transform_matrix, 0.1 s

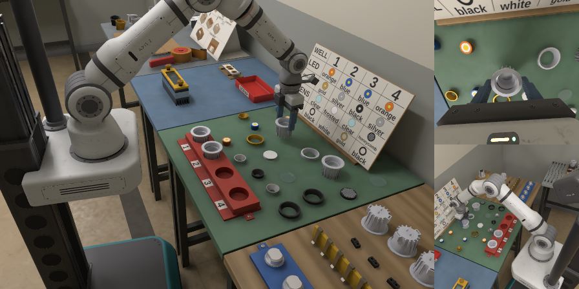R 670 77 77, 1 0 -100, 18 -98 0, 66. Base. Camera 208 -900 727, 18 80 -58, 98 -22 1
matrix: 0.983 0.181 0.007 0.670 0.181 -0.983 0.002 0.077 0.007 0.000 -1.000 0.077; gripper: 0.066
base: 0.000 0.000 0.000

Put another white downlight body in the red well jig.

matrix: 0.983 0.182 0.004 0.625 0.182 -0.983 0.001 0.047 0.004 0.000 -1.000 0.095; gripper: 0.060
